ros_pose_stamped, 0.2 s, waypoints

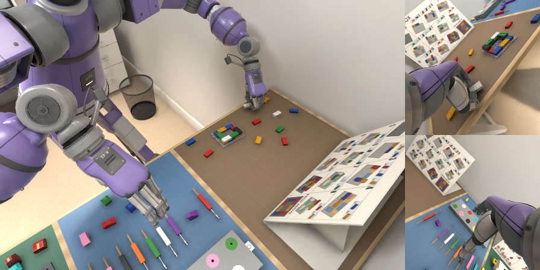R 419 -206 225, 0 0 -100, 100 0 0, 96, tips 15 -12 123, 21 106 124, 4 106 125, -13 107 122. L 426 373 8, 0 0 -100, -74 67 0, 4, tips 18 -32 106, 18 -59 108, 6 -43 72, -10 -40 64. Base. Camera 658 -331 655, -37 55 -75, 85 52 -4
right_pose: {position: {x: 0.4188, y: -0.2058, z: 0.2252}, orientation: {x: 0.707, y: 0.707, z: 0.000, w: 0.000}}
right_gripper: {position: 0.0960}
right_thumb: {thumb_x: 0.0149, thumb_y: -0.0120, thumb_z: 0.1231}
right_index: {index_x: 0.0211, index_y: 0.1056, index_z: 0.1242}
right_middle: {middle_x: 0.0039, middle_y: 0.1063, middle_z: 0.1253}
right_ring: {ring_x: -0.0126, ring_y: 0.1067, ring_z: 0.1216}
left_pose: {position: {x: 0.4262, y: 0.3727, z: 0.0084}, orientation: {x: 0.407, y: -0.913, z: 0.001, w: 0.001}}
left_gripper: {position: 0.0039}
left_thumb: {thumb_x: 0.0182, thumb_y: -0.0323, thumb_z: 0.1060}
left_index: {index_x: 0.0182, index_y: -0.0591, index_z: 0.1077}
left_middle: {middle_x: 0.0064, middle_y: -0.0433, middle_z: 0.0715}
left_ring: {ring_x: -0.0098, ring_y: -0.0401, ring_z: 0.0636}
base: {forward: 0.0000, left: 0.0000, turn_left: 0.000}

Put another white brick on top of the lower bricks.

right_pose: {position: {x: 0.4186, y: -0.2059, z: 0.2251}, orientation: {x: 0.707, y: 0.707, z: 0.000, w: 0.000}}
left_pose: {position: {x: 0.4084, y: 0.2982, z: 0.0376}, orientation: {x: 0.455, y: -0.890, z: -0.001, w: 0.000}}
left_gripper: {position: 0.0000}
left_thumb: {thumb_x: 0.0185, thumb_y: -0.0387, thumb_z: 0.1024}
left_index: {index_x: 0.0202, index_y: -0.0501, index_z: 0.1037}
left_middle: {middle_x: 0.0065, middle_y: -0.0434, middle_z: 0.0669}
left_ring: {ring_x: -0.0098, ring_y: -0.0401, ring_z: 0.0589}
base: {forward: 0.0003, left: 0.0003, turn_left: 0.000}
